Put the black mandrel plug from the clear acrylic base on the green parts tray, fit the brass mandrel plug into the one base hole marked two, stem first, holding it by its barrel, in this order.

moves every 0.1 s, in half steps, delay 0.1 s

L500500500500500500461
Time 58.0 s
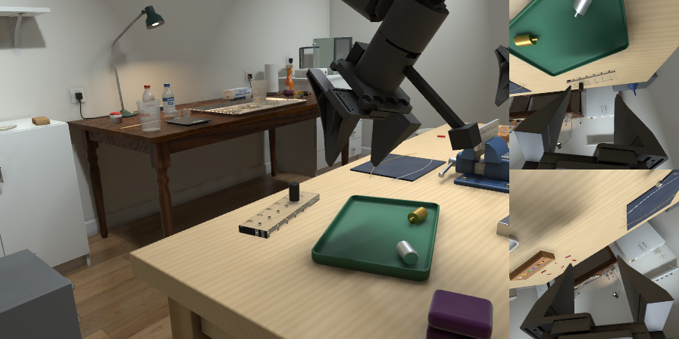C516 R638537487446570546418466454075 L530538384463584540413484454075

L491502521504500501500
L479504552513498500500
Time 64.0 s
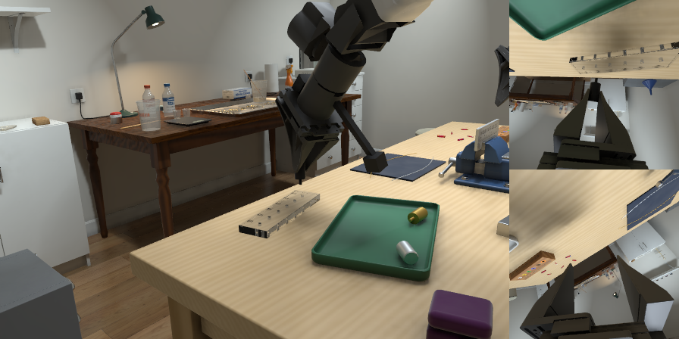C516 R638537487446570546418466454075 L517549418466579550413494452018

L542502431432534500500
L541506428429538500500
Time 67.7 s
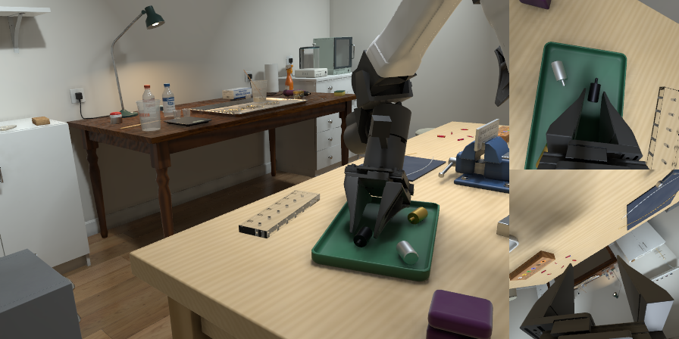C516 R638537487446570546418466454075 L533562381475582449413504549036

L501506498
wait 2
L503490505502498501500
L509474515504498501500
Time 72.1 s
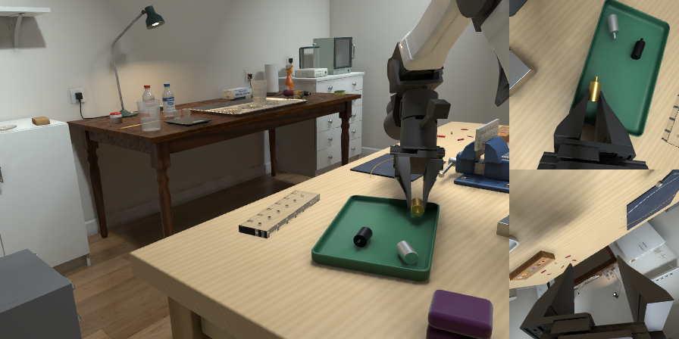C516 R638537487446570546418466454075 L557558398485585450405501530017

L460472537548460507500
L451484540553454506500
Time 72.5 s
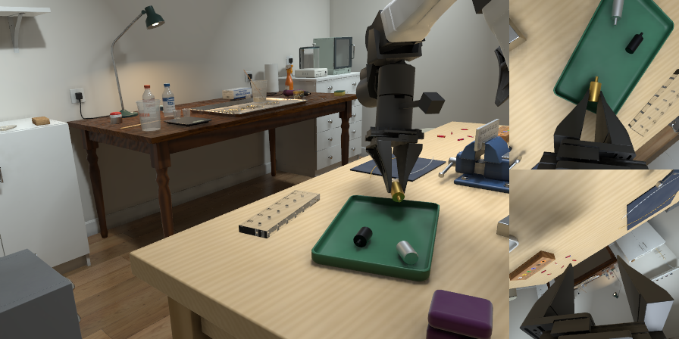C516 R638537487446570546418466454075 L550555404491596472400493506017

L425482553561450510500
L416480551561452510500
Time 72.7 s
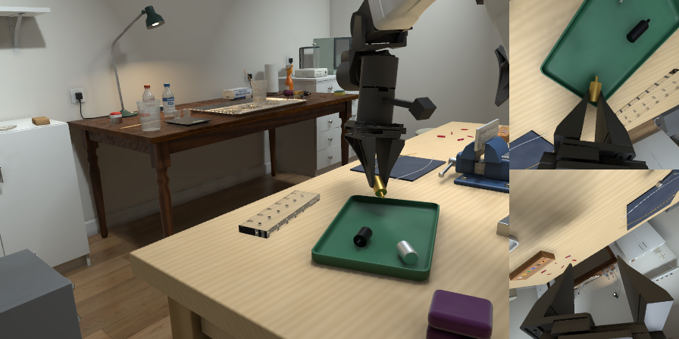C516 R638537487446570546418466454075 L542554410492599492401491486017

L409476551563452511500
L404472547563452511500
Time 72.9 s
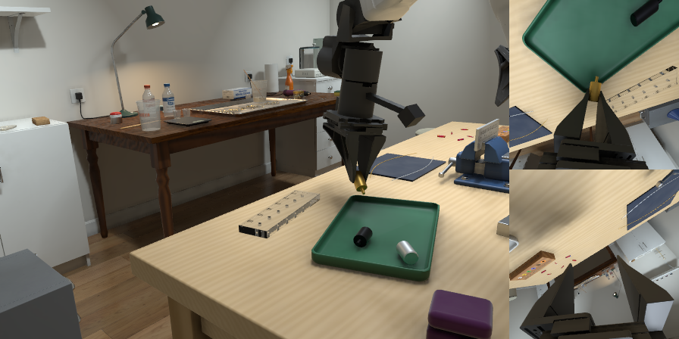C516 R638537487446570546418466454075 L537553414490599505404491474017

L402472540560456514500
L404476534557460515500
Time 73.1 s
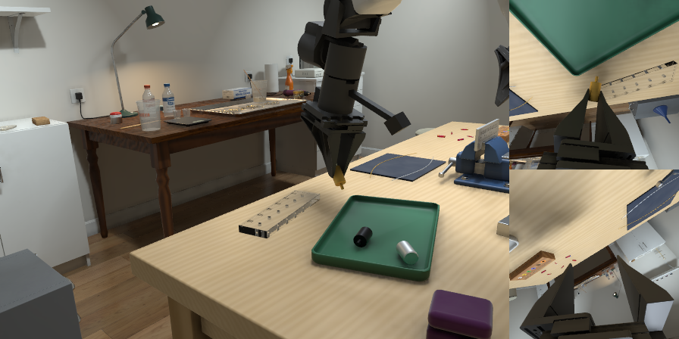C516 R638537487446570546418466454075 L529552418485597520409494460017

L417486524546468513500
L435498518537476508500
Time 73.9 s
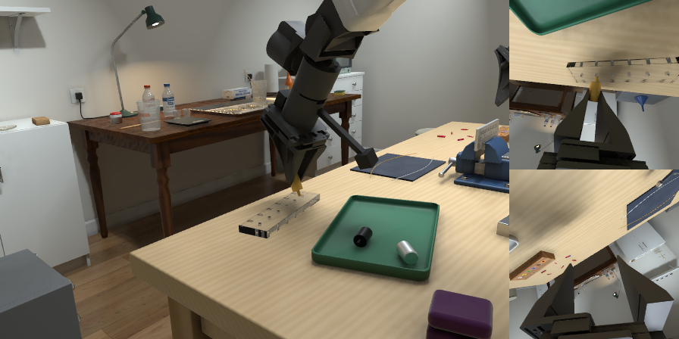C516 R638537487446570546418466454075 L513555422471586542420501441017

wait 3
L495506503504500501500
L492514507503502502500
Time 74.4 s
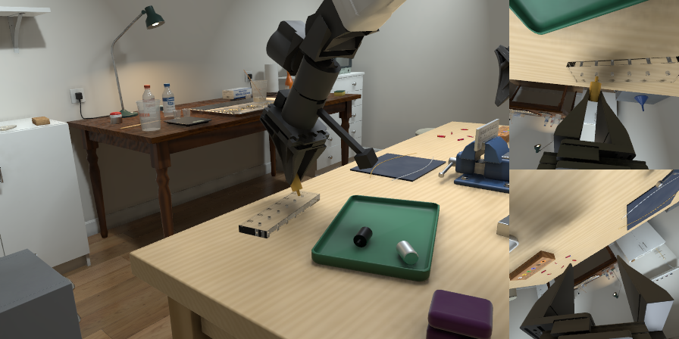C516 R638537487446570546418466454075 L513555422471586542420501441017

L491516508
L492514507503502502500
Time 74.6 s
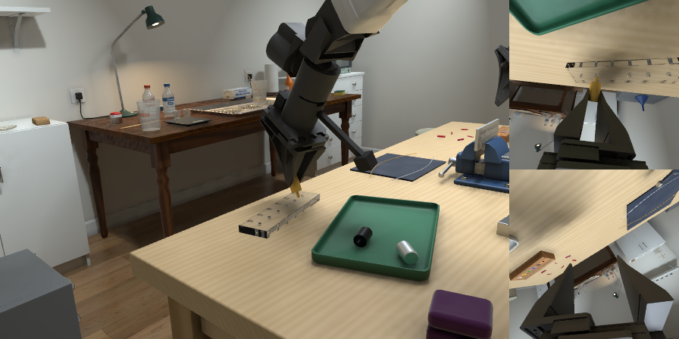C516 R638537487446570546418466454075 L513556422470586542419501441017

L495512503
hold
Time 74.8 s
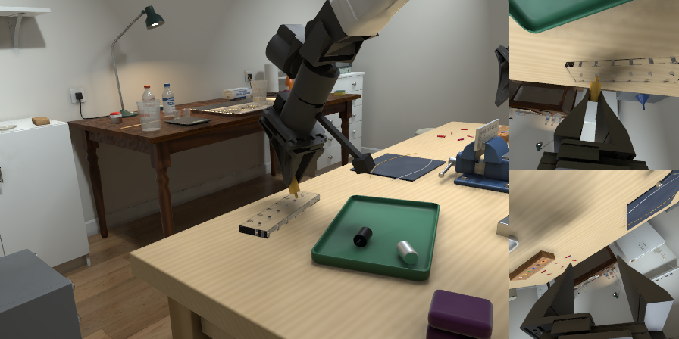C516 R638537487446570546418466454075 L512557423470585543419501441017

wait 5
L501504508
L503502515502500497500
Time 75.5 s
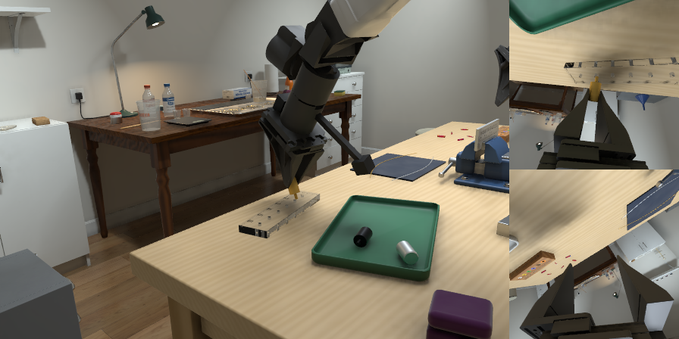C516 R638537487446570546418466454075 L513557423470585543419501441017

L500502516
L496500518501500498500
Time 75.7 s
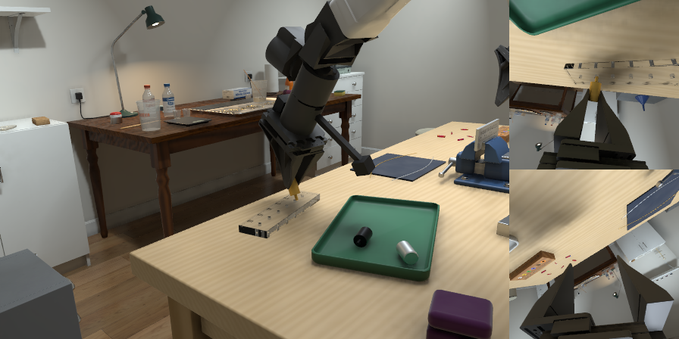C516 R638537487446570546418466454075 L513558423470585543419502441017

L495502516
L496504515
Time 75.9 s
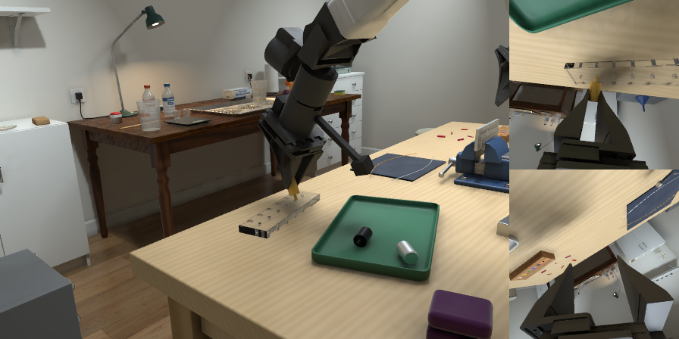C516 R638537487446570546418466454075 L513558424470585543419502441017

L497504513
L497504513503500502500
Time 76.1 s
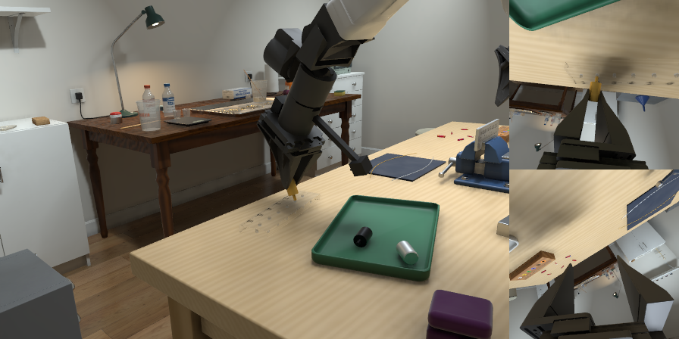C516 R638537487446570546418466454075 L512558424470585543419502441017

L501502506511500506500
L504500501520500513500
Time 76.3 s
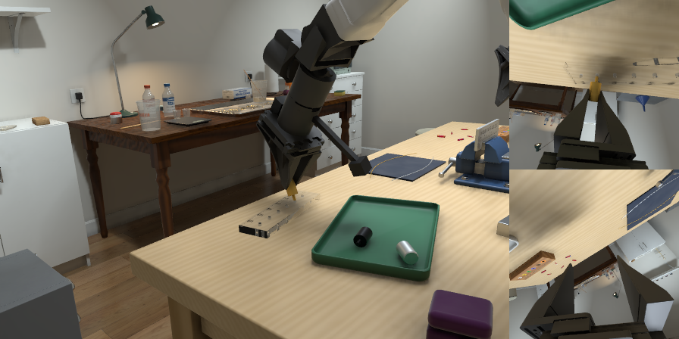C516 R638537487446570546418466454075 L512558425470585543419501441017

L509502492526500518500
L510506487531500519500
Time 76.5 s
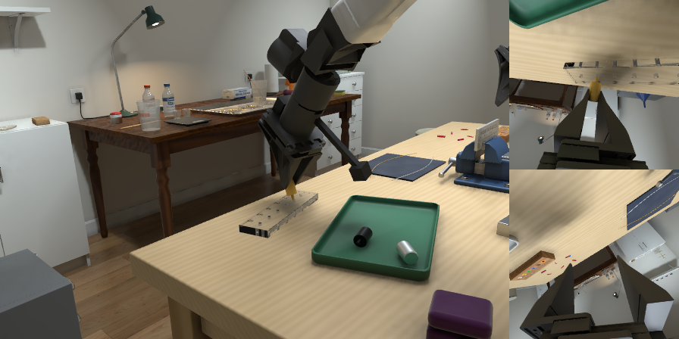C516 R638537487446570546418466454075 L512558425466581548419501441017

L511510483531500519500
L512514481530500516500
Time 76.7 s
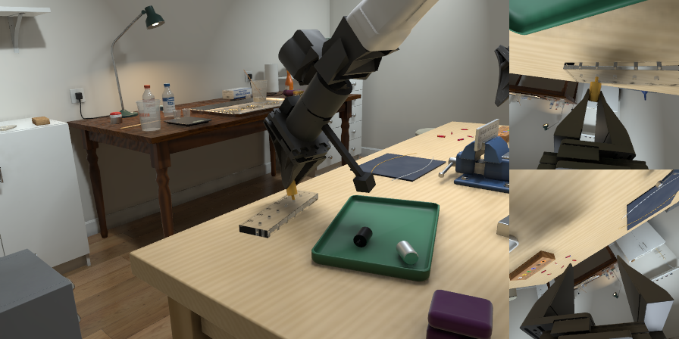C516 R638537487446570546418466454075 L512558424461573556419501441017

L511518483529500512500
L511526483521500509500
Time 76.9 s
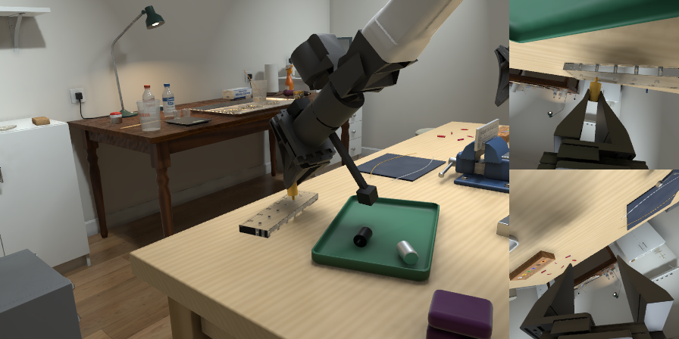C516 R638537487446570546418466454075 L512558423456564563419502441017

L516540480505500504500
L523552475490500497500
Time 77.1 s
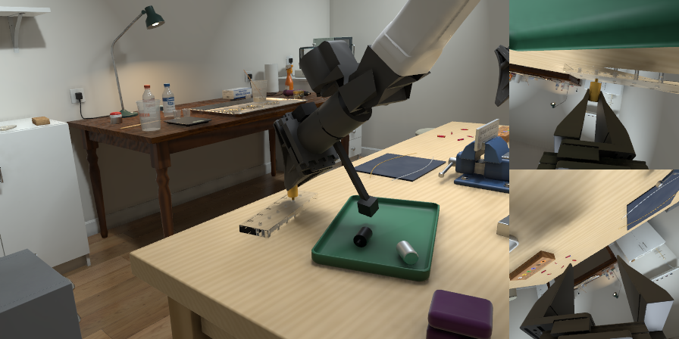C516 R638537487446570546418466454075 L512558423454557568419503442017

L526556470481500495500
L526558467475500496500
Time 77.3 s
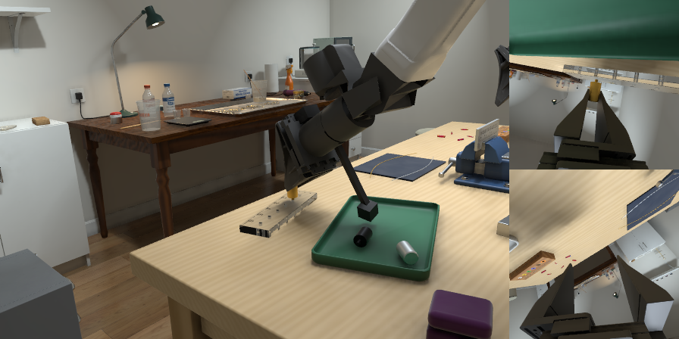C516 R638537487446570546418466454075 L512559424453556568419502442017

L525554469475500496500
L521544473481500495500
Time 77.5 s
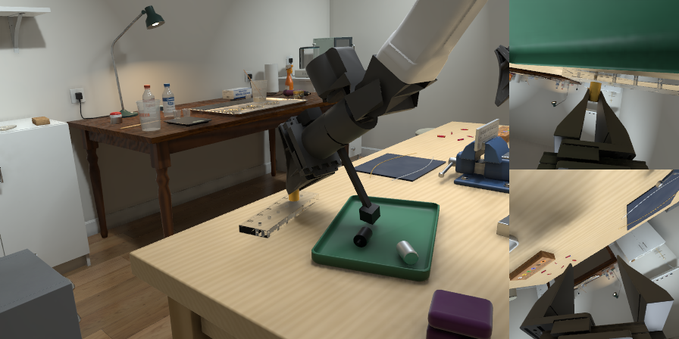C516 R638537487446570546418466454075 L513560423452557567419499442017

L511526483491500493500
L501506493501500493500
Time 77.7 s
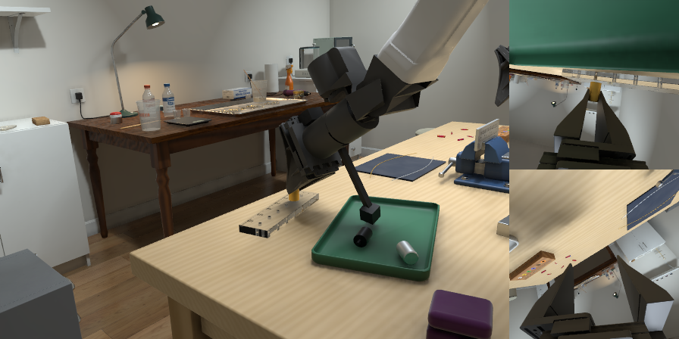C516 R638537487446570546418466454075 L513560423451557566419499441017

L499502494501500493500
L501502496
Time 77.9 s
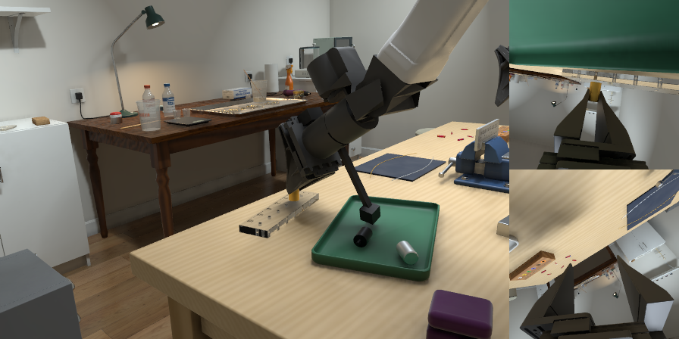C516 R638537487446570546418466454075 L513560423452557567419500441017

hold
hold
hold
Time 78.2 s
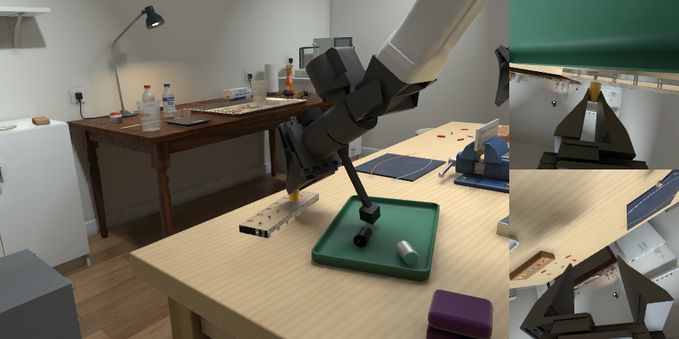C516 R638537487446570546418466454075 L513560423452557567419501441017

hold
hold
L501502496500500497527
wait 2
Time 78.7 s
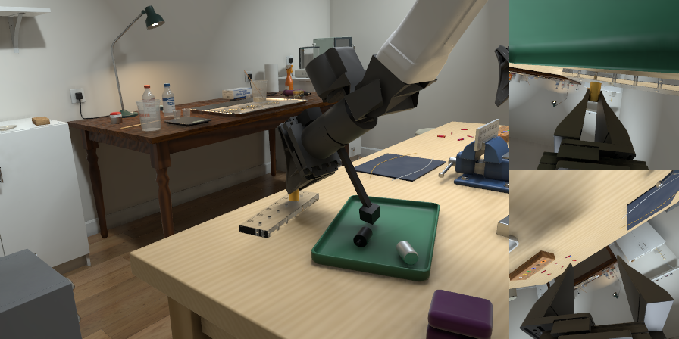C516 R638537487446570546418466454075 L513560423452557567419501442024

hold
hold
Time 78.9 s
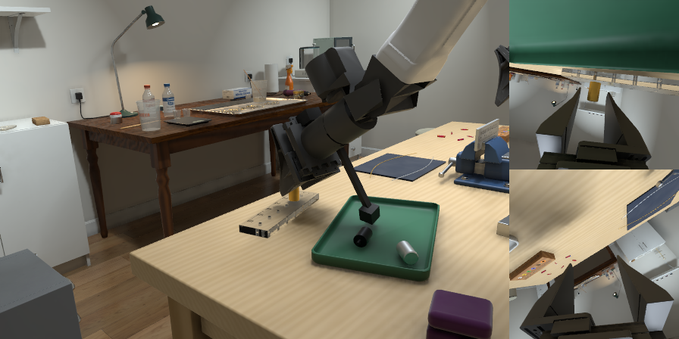C516 R638537487446570546418466454075 L512560423452557567419501441044

hold
L506478499
L510454497500500500500
L516428487494500498500
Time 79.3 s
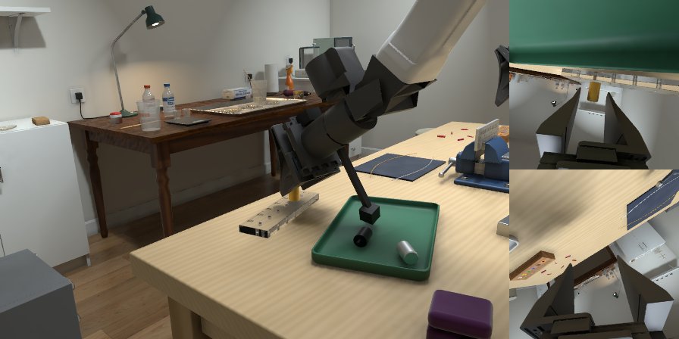C516 R638537487446570546418466454075 L513560423452557567419501441044

L518410474491500495500
L528406461485500490500
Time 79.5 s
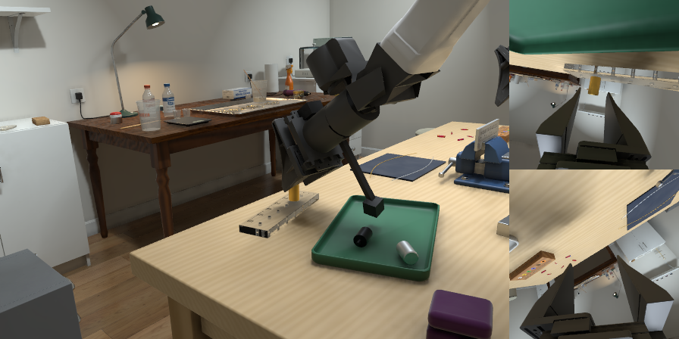C516 R638537487446570546418466454075 L514556421453559566419501441044

L534414453481500488500
L533432455481500488500
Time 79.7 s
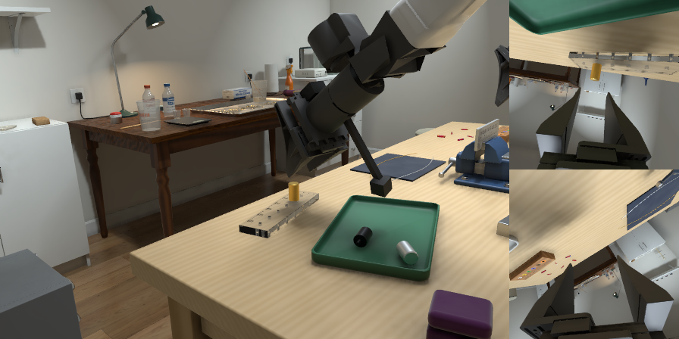C516 R638537487446570546418466454075 L516548418455563563419501441044

L527448463485500490500
L517464475
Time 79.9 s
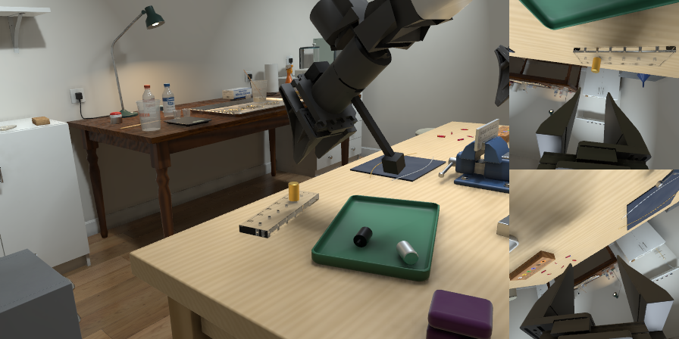C516 R638537487446570546418466454075 L519543414458568559419501441044

hold
hold
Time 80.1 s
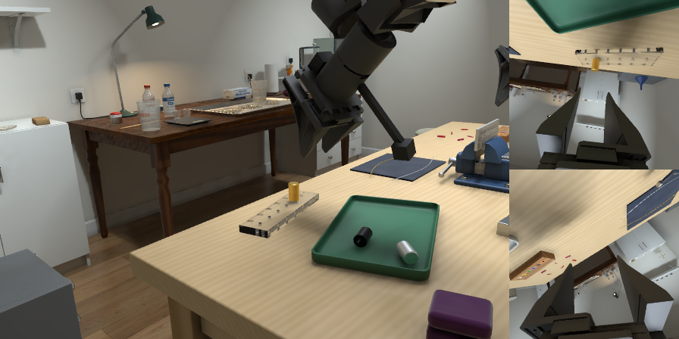C516 R638537487446570546418466454075 L521540411460572557419501441044

hold
hold
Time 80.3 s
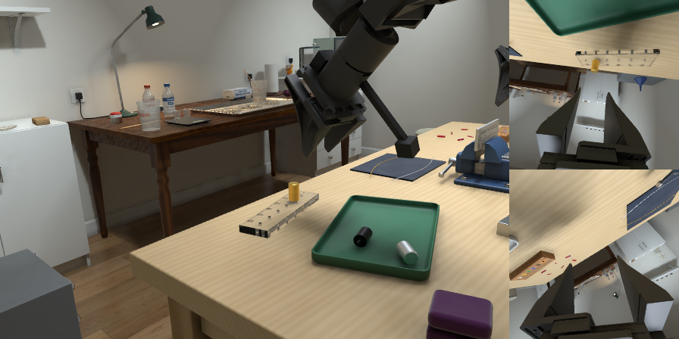C516 R638537487446570546418466454075 L522540411460572556419501441044

hold
hold
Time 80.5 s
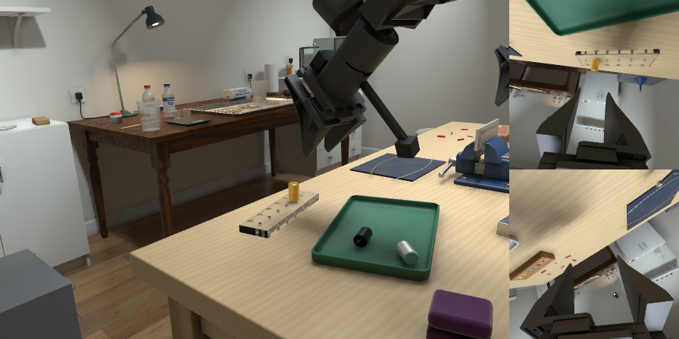C516 R638537487446570546418466454075 L522540411460572556419501441044

hold
hold
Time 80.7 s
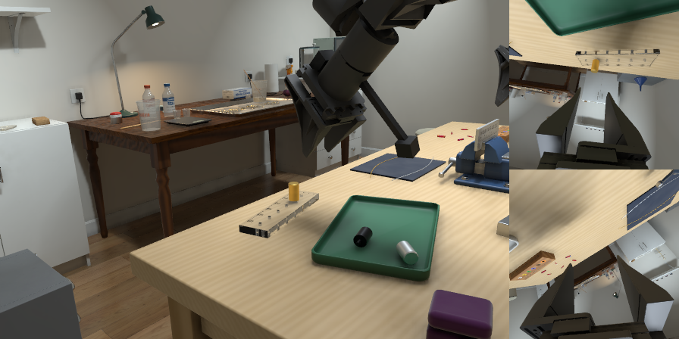C516 R638537487446570546418466454075 L522540411460572556419501441044

hold
hold
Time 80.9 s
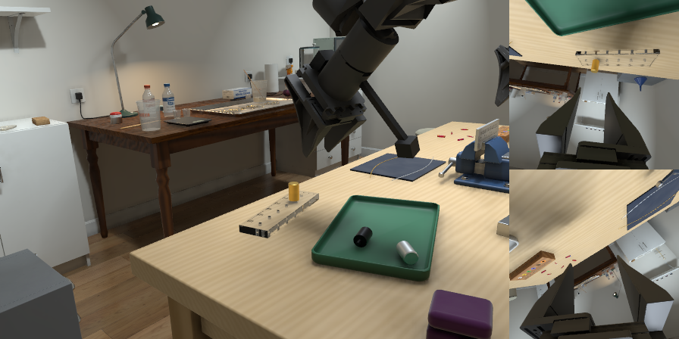C516 R638537487446570546418466454075 L522540411460572556419501441044

done
